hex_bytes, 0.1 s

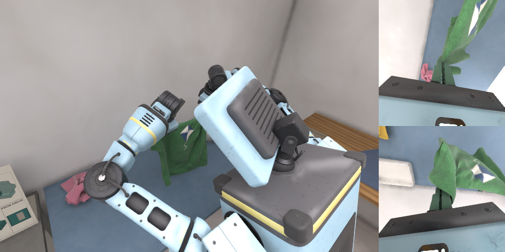R 77 490 827, -22 95 21, -52 7 -85, 3. L -104 500 686, -21 86 47, 57 50 -65, 4. Base. Camera 911, 1 57 82, 100 -2 0

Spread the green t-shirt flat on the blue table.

80280280C80A82D71BFF8800800800800800800F27800800800
